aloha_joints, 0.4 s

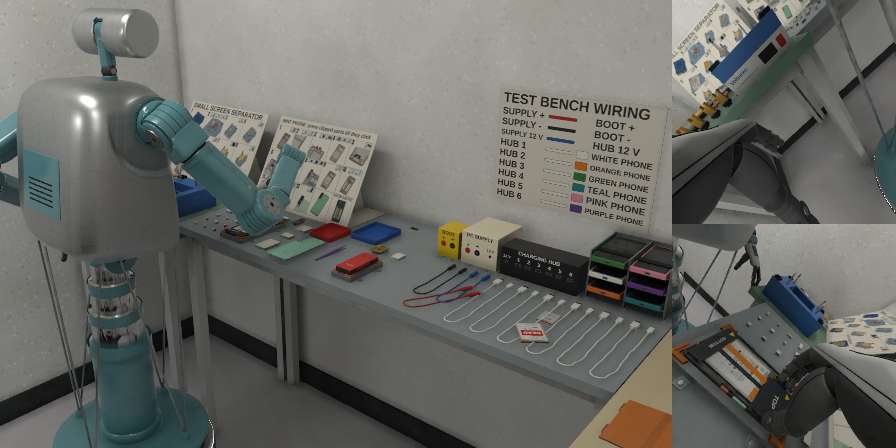R joints 37 28 -30 97 69 -87 -54, 450 -135 837, 1 -1 -100, 0 100 -1, 46, tips 15 17 124, 21 78 126, 4 78 126. L joints -66 -9 23 129 60 -29 -56, 80 305 720, 0 0 -100, -100 -1 0, 96, tips 15 12 123, 21 -106 124, 4 -106 125. Torso joints 296. Base. Camera -846 -1575 1543, 70 62 -36, 66 -75 -1
[-1.157, -0.163, 0.408, 2.243, 1.041, -0.506, -0.972, 1.00, 0.015, 0.012, 0.123, 0.021, -0.106, 0.124, 0.004, -0.106, 0.125, 0.640, 0.480, -0.526, 1.701, 1.200, -1.513, -0.946, 0.48, 0.015, 0.017, 0.124, 0.021, 0.078, 0.126, 0.004, 0.078, 0.126, 0.296, 0.000, 0.000, 0.000]

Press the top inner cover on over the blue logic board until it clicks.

[-1.157, -0.163, 0.407, 2.244, 1.041, -0.506, -0.972, 1.00, 0.015, 0.012, 0.123, 0.021, -0.106, 0.124, 0.004, -0.106, 0.125, 0.642, 0.483, -0.525, 1.703, 1.200, -1.518, -0.942, 0.48, 0.015, 0.017, 0.124, 0.021, 0.079, 0.126, 0.004, 0.077, 0.126, 0.296, 0.000, 0.000, 0.000]
